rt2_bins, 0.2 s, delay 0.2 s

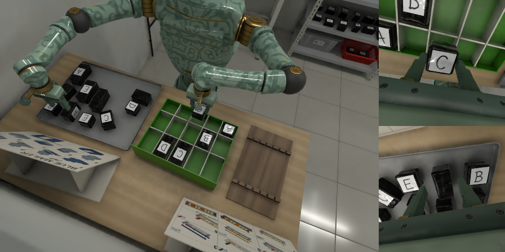R 647 -404 111, 0 -1 -100, 15 -99 1, 60. L 430 147 118, 0 1 -100, -5 -100 -1, 56. Base. Camera 937 265 880, -47 -15 -87, -37 93 4

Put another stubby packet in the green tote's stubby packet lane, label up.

0 127 128 122 128 126 130 117 128 129 119 128 128 128 132 128 128 128
